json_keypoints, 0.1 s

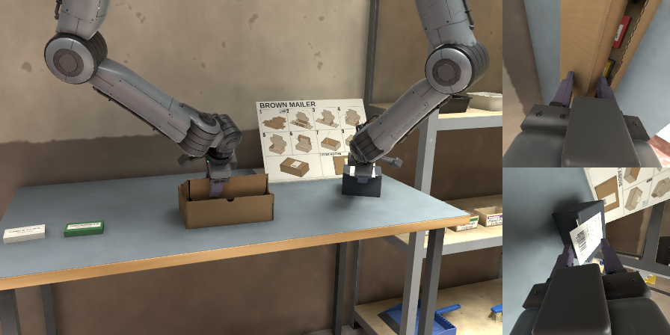R 400 -438 93, 72 -44 -54, 46 -28 84, 53. L 348 45 110, 64 -2 -77, -76 4 -64, 46. Base. Camera -779 305 467, 92 -30 -26, -31 -95 0
{"right": {"points": [313.7, -385.6, 158.1, 382.8, -427.7, 62.2, 417.0, -448.2, 123.9]}, "left": {"points": [271.2, 47.7, 201.7, 323.3, 45.9, 88.7, 373.5, 43.5, 131.0]}, "base": [0.0, 0.0, 0.000]}

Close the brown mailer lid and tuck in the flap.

{"right": {"points": [313.7, -385.5, 159.1, 391.9, -432.6, 79.4, 407.5, -442.2, 107.4]}, "left": {"points": [284.9, 46.8, 213.8, 317.5, 46.2, 93.3, 376.1, 43.3, 128.7]}, "base": [0.1, 0.0, 0.000]}
